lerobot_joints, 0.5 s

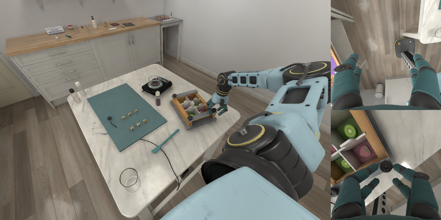R joints 35 99 -68 79 -75 60 -63, 306 -638 94, 0 0 -100, -76 -66 0, 31, tips 19 -23 131, 19 24 131, -19 23 131, -19 -23 131. L joints 169 69 -135 102 121 -115 109, 359 370 475, 0 0 -100, -19 -98 0, 112, tips 19 66 131, 19 -66 131, -19 -66 131, -19 66 131. Torso joints 812. Base. Head -43 46. Camera 111 -56 654, 51 -48 -71, -68 -73 0
{"right_j1.pos": 35.3, "right_j2.pos": 99.3, "right_j3.pos": -68.2, "right_j4.pos": 79.5, "right_j5.pos": -74.8, "right_j6.pos": 59.9, "right_j7.pos": -63.1, "right_grip.pos": 28, "right_thumb_x.pos": 19.1, "right_thumb_y.pos": -23.4, "right_thumb_z.pos": 131.0, "right_index_x.pos": 18.6, "right_index_y.pos": 23.6, "right_index_z.pos": 131.0, "right_middle_x.pos": -18.6, "right_middle_y.pos": 23.3, "right_middle_z.pos": 131.2, "right_ring_x.pos": -18.6, "right_ring_y.pos": -23.1, "right_ring_z.pos": 131.1, "left_j1.pos": 169.3, "left_j2.pos": 68.6, "left_j3.pos": -134.9, "left_j4.pos": 102.4, "left_j5.pos": 120.5, "left_j6.pos": -115.2, "left_j7.pos": 109.1, "left_grip.pos": 100, "left_thumb_x.pos": 18.6, "left_thumb_y.pos": 66.1, "left_thumb_z.pos": 131.0, "left_index_x.pos": 18.6, "left_index_y.pos": -66.1, "left_index_z.pos": 131.0, "left_middle_x.pos": -18.6, "left_middle_y.pos": -66.1, "left_middle_z.pos": 131.1, "left_ring_x.pos": -18.6, "left_ring_y.pos": 66.1, "left_ring_z.pos": 131.0, "t1.pos": 811.7, "forward.pos": 0.0, "left.pos": 0.0, "turn_left.pos": 0.0, "pan.pos": -43.0, "tilt.pos": 45.5}

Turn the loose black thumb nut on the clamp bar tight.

{"right_j1.pos": 36.4, "right_j2.pos": 97.8, "right_j3.pos": -69.3, "right_j4.pos": 73.8, "right_j5.pos": -73.2, "right_j6.pos": 61.1, "right_j7.pos": -139.0, "right_grip.pos": 28, "right_thumb_x.pos": 19.0, "right_thumb_y.pos": -22.6, "right_thumb_z.pos": 131.0, "right_index_x.pos": 18.6, "right_index_y.pos": 23.1, "right_index_z.pos": 130.9, "right_middle_x.pos": -18.6, "right_middle_y.pos": 23.2, "right_middle_z.pos": 131.3, "right_ring_x.pos": -18.6, "right_ring_y.pos": -23.1, "right_ring_z.pos": 131.2, "left_j1.pos": 169.2, "left_j2.pos": 68.6, "left_j3.pos": -134.9, "left_j4.pos": 102.4, "left_j5.pos": 120.5, "left_j6.pos": -115.2, "left_j7.pos": 109.1, "left_grip.pos": 100, "left_thumb_x.pos": 18.6, "left_thumb_y.pos": 66.1, "left_thumb_z.pos": 131.0, "left_index_x.pos": 18.6, "left_index_y.pos": -66.1, "left_index_z.pos": 131.0, "left_middle_x.pos": -18.6, "left_middle_y.pos": -66.1, "left_middle_z.pos": 131.1, "left_ring_x.pos": -18.6, "left_ring_y.pos": 66.1, "left_ring_z.pos": 131.0, "t1.pos": 811.7, "forward.pos": 0.0, "left.pos": 0.0, "turn_left.pos": 0.0, "pan.pos": -43.0, "tilt.pos": 45.5}
